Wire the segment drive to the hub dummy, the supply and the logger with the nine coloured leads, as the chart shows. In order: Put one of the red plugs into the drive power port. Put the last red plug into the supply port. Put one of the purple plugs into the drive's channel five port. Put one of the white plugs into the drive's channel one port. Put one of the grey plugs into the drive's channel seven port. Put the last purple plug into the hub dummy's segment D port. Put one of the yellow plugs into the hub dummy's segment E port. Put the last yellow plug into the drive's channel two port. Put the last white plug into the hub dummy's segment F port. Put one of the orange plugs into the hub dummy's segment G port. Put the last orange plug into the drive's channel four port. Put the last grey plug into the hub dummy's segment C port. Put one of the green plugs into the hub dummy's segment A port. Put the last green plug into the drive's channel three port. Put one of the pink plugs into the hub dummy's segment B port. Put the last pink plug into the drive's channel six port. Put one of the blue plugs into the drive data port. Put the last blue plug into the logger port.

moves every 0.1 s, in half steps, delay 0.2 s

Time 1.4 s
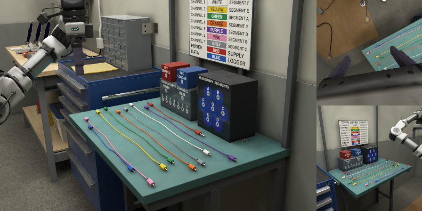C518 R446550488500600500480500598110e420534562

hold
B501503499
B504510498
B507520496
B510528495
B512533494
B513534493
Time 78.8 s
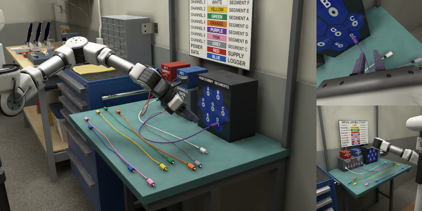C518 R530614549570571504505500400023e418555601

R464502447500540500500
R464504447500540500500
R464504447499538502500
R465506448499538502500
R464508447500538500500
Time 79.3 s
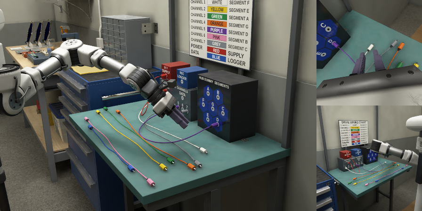C518 R521614535568571479470500405023e412555604

R465508448500538500500
R463510449500540500500
R463512449500540500500
R462516450499538502500
R462520450499538502500
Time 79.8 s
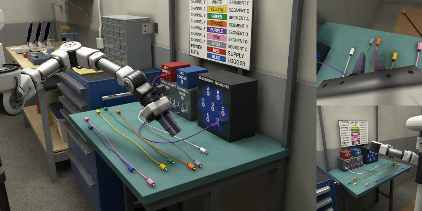C518 R512616522558571459441500419023e412558606

R463530458500538500500
R465542467500534500500
R467546475500528500500
R475542483500522500500
R485530490500514500500
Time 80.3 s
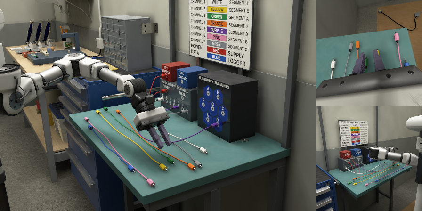C518 R502623511540571442418500443023e414570607

R493514497
hold
hold
hold
R506512492
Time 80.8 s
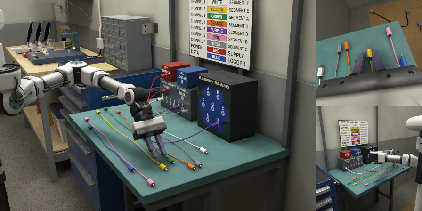C518 R498629508534571438412500452023e414577607

R512522484
R512534484
R509538491
R504532495
R500522500
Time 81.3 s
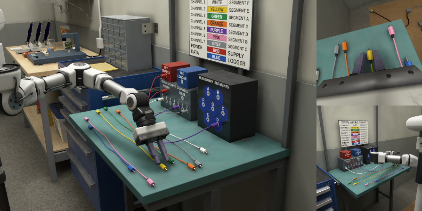C518 R500635505534571438412500452023e417580605

R499512502
hold
R500508500501500503477
hold
hold
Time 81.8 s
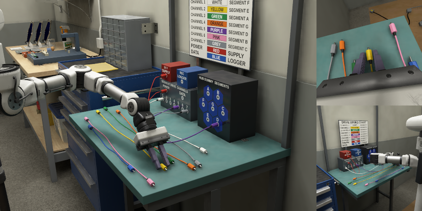C518 R500637505534570437412500452023e418581605

hold
hold
R501508503503500499500
hold
hold
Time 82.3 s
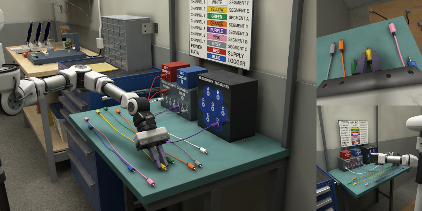C518 R500637505533570437412499452014e418581605

hold
hold
R509488504502492501500
R517464511502484501500
R521438517500476500500
R525430527498468499500
